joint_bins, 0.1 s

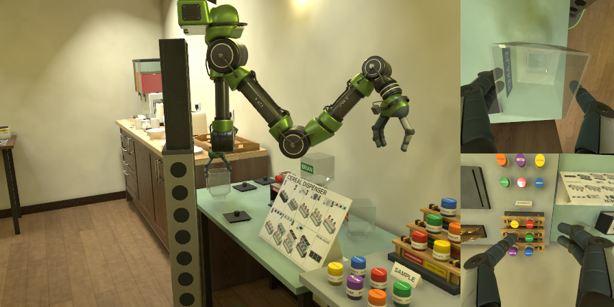R joints 23 33 106 -25 -105 -154, 563 -471 1220, 0 1 -100, -45 89 1, 65, tips 0 -41 145, 12 40 146, -12 40 146. L joints 82 -20 114 -39 -107 -80, 48 448 906, 0 -4 -100, -98 -18 1, 105, tips 0 61 146, 12 -61 147, -12 -61 146. Torso joints 764. Base. Camera -10 -1707 1494, 6 97 -22, 100 -7 -4

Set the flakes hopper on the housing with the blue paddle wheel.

128 128 128 128 128 128 131 128 128 128 128 128 128 128 128 128 122 132 128 127 126 116 183 128 128 128 128 128 128 128 128 128 128 128 128 128
